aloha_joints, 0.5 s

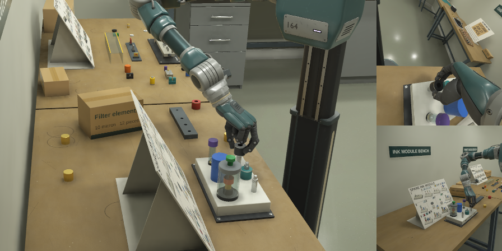R joints 77 49 -117 121 -93 32 141, 313 -33 96, -1 1 -100, -22 98 1, 25, tips 15 26 124, 24 66 125, 7 66 125, -10 42 56, -22 42 51. Torso joints 839. Base. Camera 1503 671 803, -72 -54 -43, -61 79 5
[1.347, 0.850, -2.043, 2.115, -1.620, 0.554, 2.458, 0.26, 0.015, 0.026, 0.124, 0.024, 0.066, 0.125, 0.007, 0.066, 0.125, -0.010, 0.042, 0.056, -0.022, 0.042, 0.051, 0.839, 0.000, 0.000, 0.000]

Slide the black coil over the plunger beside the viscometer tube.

[1.348, 0.860, -2.041, 2.112, -1.603, 0.557, 2.434, 0.11, 0.017, 0.040, 0.121, 0.023, 0.059, 0.124, 0.006, 0.061, 0.123, -0.010, 0.043, 0.056, -0.021, 0.042, 0.051, 0.839, 0.000, 0.000, 0.000]
